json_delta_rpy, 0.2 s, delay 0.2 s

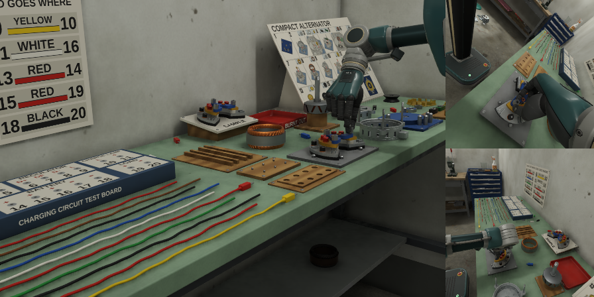R 466 -342 59, -1 -1 -100, -16 99 -1, 3, tips 15 33 124, 16 58 126, 6 44 67, -10 42 59, -22 40 54. Base. Camera -178 815 368, 66 -71 -27, -74 -67 -4

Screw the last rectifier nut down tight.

{"arm": {"position": {"x": 0.1, "y": -0.3, "z": 0.1}, "rotation": {"roll": -0.3, "pitch": -0.3, "yaw": -18.7}, "grip": 0.00, "thumb": {"thumb_x": 0.6, "thumb_y": 1.2, "thumb_z": -0.1}, "index": {"index_x": 0.5, "index_y": -1.6, "index_z": -0.4}, "middle": {"middle_x": 0.0, "middle_y": 0.2, "middle_z": -1.5}, "ring": {"ring_x": -0.1, "ring_y": 0.5, "ring_z": -1.0}, "little": {"little_x": -0.1, "little_y": 0.6, "little_z": -1.0}}}
